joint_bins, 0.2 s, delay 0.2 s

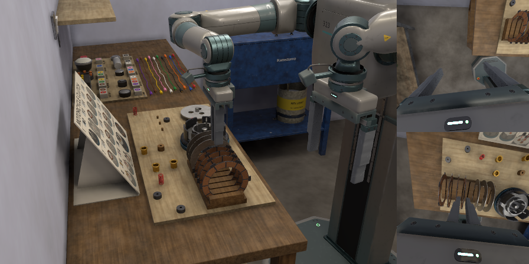R joints 88 13 -85 101 -92 94 97, 547 28 977, 0 0 -100, -18 -98 0, 16. L joints -26 121 28 124 112 -73 45, 455 392 1080, 0 0 -100, 0 -100 0, 128. Torso joints 713. Base. Camera 1021 976 1552, -36 -81 -46, -91 41 -2

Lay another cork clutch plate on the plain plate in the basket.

125 128 126 128 125 126 128 32 128 128 128 128 128 128 128 255 128 128 128 128
